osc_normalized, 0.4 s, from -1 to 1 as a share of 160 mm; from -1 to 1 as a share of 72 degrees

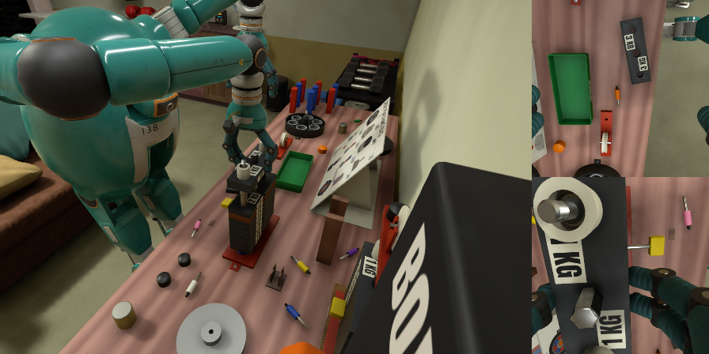R 440 -62 254, 1 -2 -100, -100 0 -1, 50, tips 0 -55 145, 12 12 145, -12 12 145. L 344 174 343, 1 -1 -100, -100 0 -1, 122, tips 0 70 146, 12 -70 147, -12 -69 146. Base. Camera 675 -569 623, -28 75 -60, 93 37 4

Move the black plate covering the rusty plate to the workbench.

[0.001, -0.001, 0.137, 0.000, 0.000, 0.000, 0.45, 0.000, 0.000, 0.000, 0.000, 0.000, 0.000, 0.000, 0.000, 0.000, 0.000, 0.000, 0.000, 0.000, 0.000, 0.000, -0.95, 0.000, 0.000, 0.000, 0.000, 0.000, 0.000, 0.000, 0.000, 0.000, 0.000, 0.000, 0.000]
